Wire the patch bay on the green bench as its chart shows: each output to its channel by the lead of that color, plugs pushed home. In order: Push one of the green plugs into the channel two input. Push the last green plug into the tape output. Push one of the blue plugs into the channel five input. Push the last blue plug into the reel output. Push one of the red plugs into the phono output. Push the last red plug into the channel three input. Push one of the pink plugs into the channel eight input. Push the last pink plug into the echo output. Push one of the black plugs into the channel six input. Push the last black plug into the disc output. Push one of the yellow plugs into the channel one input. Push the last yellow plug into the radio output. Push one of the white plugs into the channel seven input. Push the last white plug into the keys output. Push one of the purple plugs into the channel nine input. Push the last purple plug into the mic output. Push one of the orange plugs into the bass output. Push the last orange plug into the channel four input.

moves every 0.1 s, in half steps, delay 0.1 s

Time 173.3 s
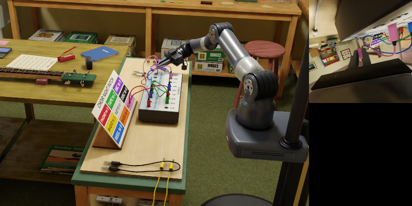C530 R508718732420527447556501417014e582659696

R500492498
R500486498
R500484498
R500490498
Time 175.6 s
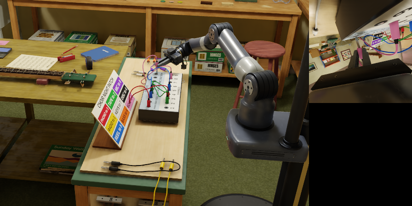C530 R507718732420528447556500417014e581659696

R500504498
R500506498
hold
hold
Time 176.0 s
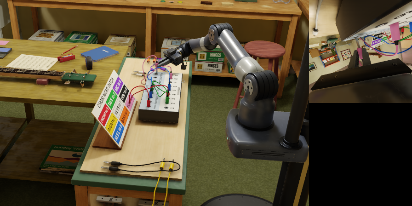C530 R508718732420527447556500417014e581659696

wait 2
R500506498
hold
R502506499
R501506496
R499506496
hold
R497506497
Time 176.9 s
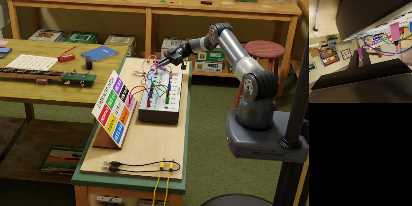C530 R508718732420527447555501417013e581659696

hold
R498506500
hold
R498504501
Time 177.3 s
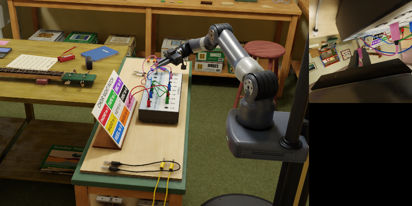C530 R508718732420527446556500417013e581660696

R500506502
R502506500
R502506499
R505506497
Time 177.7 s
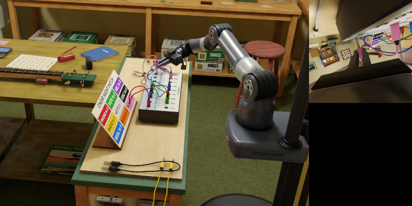C530 R507718733420526446556501417013e581660696

hold
R505506495
R505506495
R506506493
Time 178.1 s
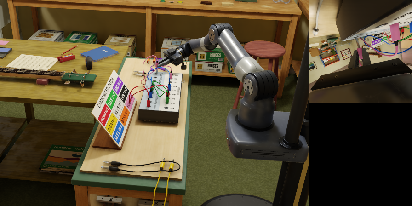C530 R508718732420527447555501417013e582659696

R502506492
R499506494
R498506493
R496506493
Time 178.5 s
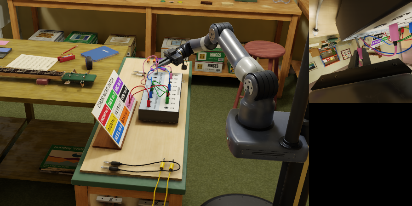C530 R508718732420527447555501417013e582658696

R494506492
R491504494
R491504496
R494504501
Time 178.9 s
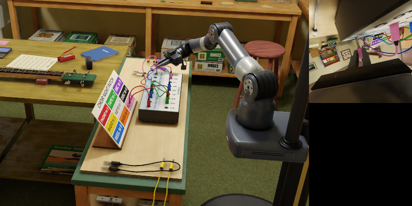C530 R507719732420527447556500417013e581659696

R500500498
R503500495
R503504497
R503506497
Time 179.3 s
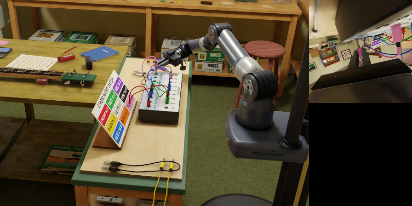C530 R506719732420527447555501417013e581659696

R502506499
R500504498500500500500
hold
R500502498501500502500
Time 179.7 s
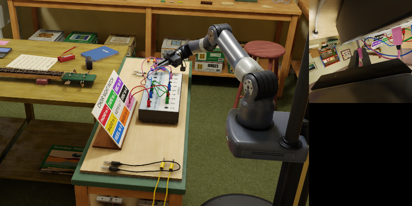C530 R506721732420527447555501417013e581660696

R500504498
R500506498
R500506498
R500506498
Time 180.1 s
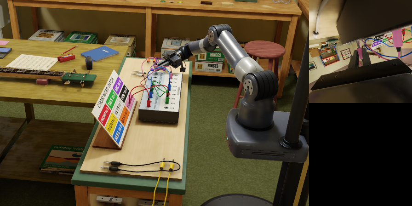C530 R507722732419526447555502417013e581661696

hold
R500506498
R500506498500500500500
R500506498
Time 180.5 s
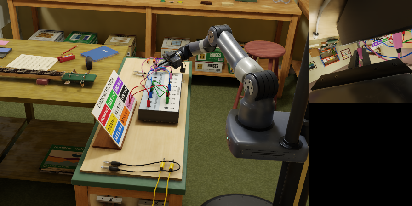C530 R507722732419526447555502417013e581662697

R500506498498500500500
hold
R499504498
R499504498500500500500
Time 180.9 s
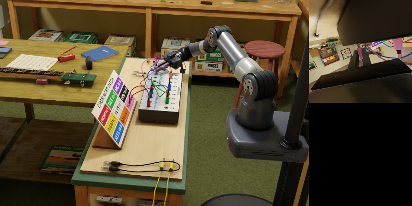C530 R507723732419525447555501417013e581663697

hold
R501504496
hold
R499506496
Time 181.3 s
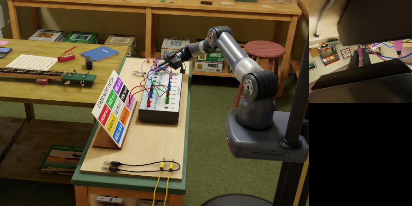C530 R507723732419525447555501417013e581663697

R499506498
R499506498
R499506498500500500500
hold
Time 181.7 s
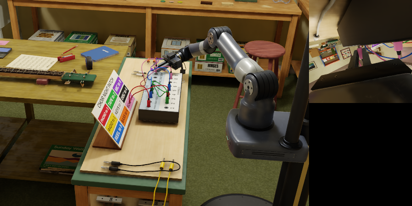C530 R507723732419524446555501417013e581664697

R499506496500500500500
R499506496498500500500
R500498498500500500500
hold
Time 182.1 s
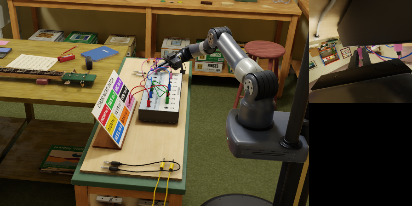C530 R507723732419523446555501417013e581664697

hold
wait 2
R499504498
R499508498
R499516498
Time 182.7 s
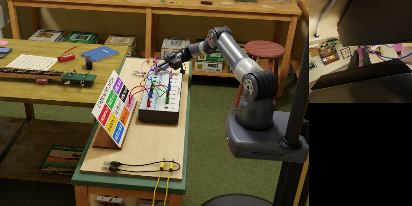C530 R507723732419523446555501417013e581664697

R499522498
R499524498
R499524498
R499522498
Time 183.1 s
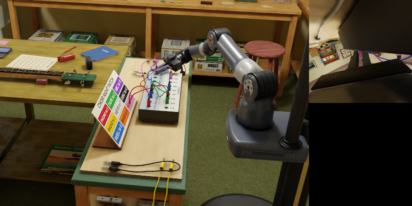C530 R507726732419523446555501417013e581667698

R499520498
R499522498
R499526498
hold
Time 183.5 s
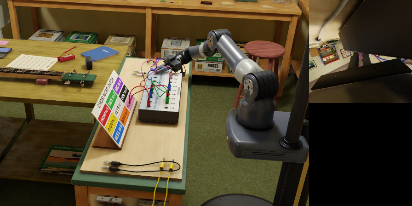C530 R507726732419522446556501417014e581667698

hold
hold
R499518498
R499510498
R499502498
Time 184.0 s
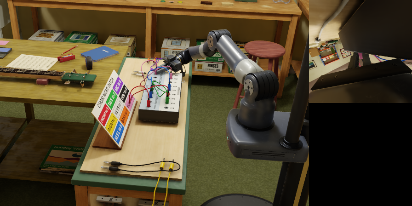C530 R507726732419522446555501417013e581667698

R499496498
R499494498
hold
hold
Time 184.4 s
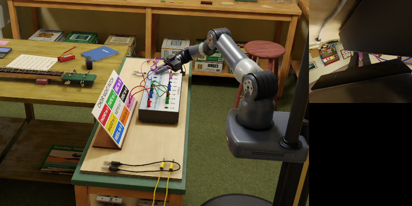C530 R507726732419524446555501417013e581666697

R500496498500500502510
hold
R500500498
R500502498
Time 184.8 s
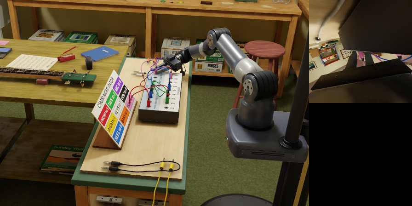C530 R507726732419524446555501417023e581666697

hold
hold
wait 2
R511494505
R525486514502500499500
